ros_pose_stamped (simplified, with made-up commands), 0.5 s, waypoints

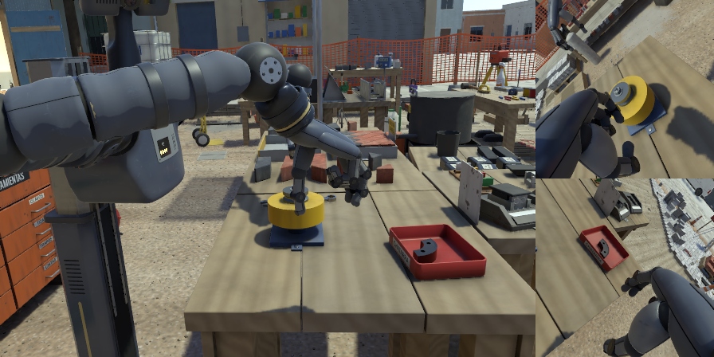R 494 -302 194, 0 0 -100, 86 51 0, 74, tips 15 3 125, 23 91 125, 7 92 125, -10 40 66, -21 39 60. L 403 123 152, 1 -4 -100, -7 100 -4, 17, tips 17 -25 107, 17 -69 108, 7 -43 74, -10 -40 65, -22 -40 58. Base. Camera 508 -911 415, -16 94 -29, 99 15 -5
right_pose: {position: {x: 0.4945, y: -0.3017, z: 0.1942}, orientation: {x: 0.496, y: 0.868, z: 0.000, w: 0.002}}
right_gripper: {position: 0.0737}
right_thumb: {thumb_x: 0.0152, thumb_y: 0.0026, thumb_z: 0.1246}
right_index: {index_x: 0.0234, index_y: 0.0910, index_z: 0.1253}
right_middle: {middle_x: 0.0067, middle_y: 0.0916, middle_z: 0.1249}
right_ring: {ring_x: -0.0096, ring_y: 0.0403, ring_z: 0.0658}
right_little: {little_x: -0.0215, little_y: 0.0390, little_z: 0.0596}
left_pose: {position: {x: 0.4029, y: 0.1229, z: 0.1518}, orientation: {x: -0.036, y: 0.999, z: -0.020, w: 0.004}}
left_gripper: {position: 0.0165}
left_thumb: {thumb_x: 0.0173, thumb_y: -0.0248, thumb_z: 0.1067}
left_index: {index_x: 0.0175, index_y: -0.0694, index_z: 0.1080}
left_middle: {middle_x: 0.0066, middle_y: -0.0433, middle_z: 0.0736}
left_ring: {ring_x: -0.0102, ring_y: -0.0401, ring_z: 0.0653}
left_little: {little_x: -0.0221, little_y: -0.0400, little_z: 0.0579}
base: {forward: 0.0000, left: 0.0000, turn_left: 0.000}

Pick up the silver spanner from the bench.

right_pose: {position: {x: 0.4939, y: -0.3016, z: 0.1938}, orientation: {x: 0.500, y: 0.866, z: -0.001, w: 0.002}}
right_thumb: {thumb_x: 0.0145, thumb_y: 0.0017, thumb_z: 0.1246}
right_index: {index_x: 0.0242, index_y: 0.0919, index_z: 0.1253}
right_middle: {middle_x: 0.0067, middle_y: 0.0917, middle_z: 0.1248}
right_ring: {ring_x: -0.0097, ring_y: 0.0393, ring_z: 0.0647}
right_little: {little_x: -0.0213, little_y: 0.0390, little_z: 0.0596}
left_pose: {position: {x: 0.3917, y: 0.2090, z: 0.0902}, orientation: {x: -0.101, y: 0.995, z: -0.027, w: 0.002}}
left_gripper: {position: 0.0171}
left_thumb: {thumb_x: 0.0181, thumb_y: -0.0250, thumb_z: 0.1067}
left_index: {index_x: 0.0178, index_y: -0.0700, index_z: 0.1078}
left_middle: {middle_x: 0.0066, middle_y: -0.0436, middle_z: 0.0735}
left_ring: {ring_x: -0.0103, ring_y: -0.0403, ring_z: 0.0650}
left_little: {little_x: -0.0210, little_y: -0.0390, little_z: 0.0595}
